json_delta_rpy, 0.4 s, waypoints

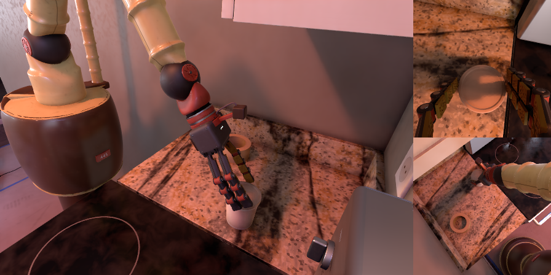R 772 -28 102, 58 6 -81, 22 -97 9, 85. Camera 903 -422 474, -44 74 -51, 85 53 3

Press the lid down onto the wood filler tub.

{"arm": {"position": {"x": -1.7, "y": 0.1, "z": -12.7}, "rotation": {"roll": 0.0, "pitch": -0.1, "yaw": 1.0}, "grip": 0.50}}
